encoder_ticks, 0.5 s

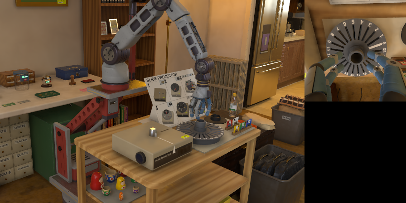R joints -13 40 107 0 33 -77, 724 124 969, -1 0 -100, 0 100 0, 59, tips 18 -38 147, 18 38 147, -18 38 147, -18 -38 147. Torso joints 539. Base. Camera 1654 -1188 1542, -66 68 -31, 71 70 3
1895,2508,3271,2048,2423,1176,59,18,-38,147,18,38,147,-18,38,147,-18,-38,147,539,0,0,2048

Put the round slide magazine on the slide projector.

1895,2515,3272,2046,2410,1178,60,18,-39,147,18,38,147,-18,38,147,-18,-38,147,540,0,0,2048
